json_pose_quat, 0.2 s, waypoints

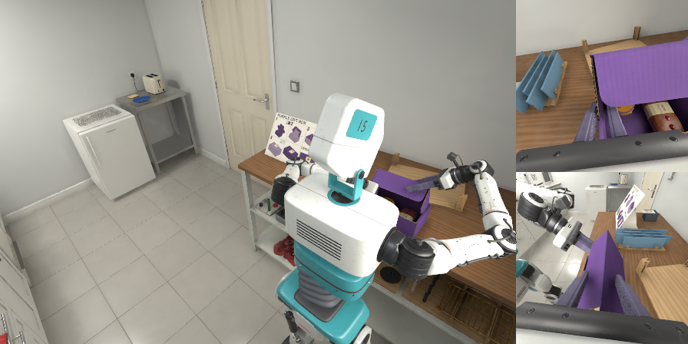R 553 -64 221, -9 79 -61, 99 1 -13, 62. L 528 103 137, 75 1 -66, 1 -100 0, 20. Base. Camera -594 -358 1034, 55 63 -56, 71 -70 -9
{"right": {"position": [0.553, -0.064, 0.221], "rotation": [0.354, -0.650, -0.617, -0.268], "gripper": 0.062}, "left": {"position": [0.528, 0.103, 0.137], "rotation": [0.002, -0.912, -0.007, -0.410], "gripper": 0.020}, "base": [0.000, 0.000, 0.000]}

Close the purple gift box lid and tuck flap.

{"right": {"position": [0.555, -0.064, 0.219], "rotation": [0.350, -0.651, -0.617, -0.268]}, "left": {"position": [0.507, 0.104, 0.140], "rotation": [0.004, -0.925, -0.006, -0.379]}}
